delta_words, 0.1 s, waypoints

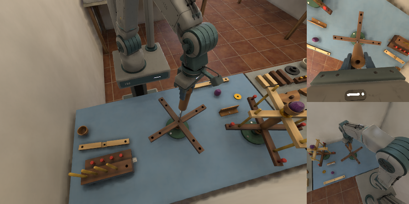R 108 439 313, 1 100 -2, -72 -1 -69, 37. Base. Camera 799, -4 84 54, 100 5 0

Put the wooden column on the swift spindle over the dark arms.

R down 70 close 10 B500500500
